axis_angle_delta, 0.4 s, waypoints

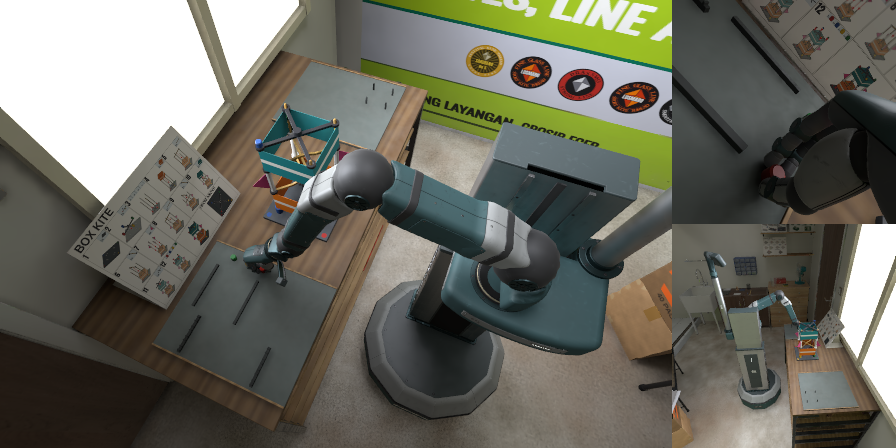R 158 -580 25, 0 0 -100, 14 -99 0, 9, tips 15 35 124, 24 59 126, 6 60 125. Base. Camera 454 -184 1076, -43 -22 -88, -40 92 -3

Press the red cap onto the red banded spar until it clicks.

position: 0.0 0.0 0.0; gripper: 0.0; thumb: 0.1 1.1 -0.3; index: -0.1 -0.7 -0.2; middle: 0.0 -0.5 -0.2
base: 0.0 0.0 0.0
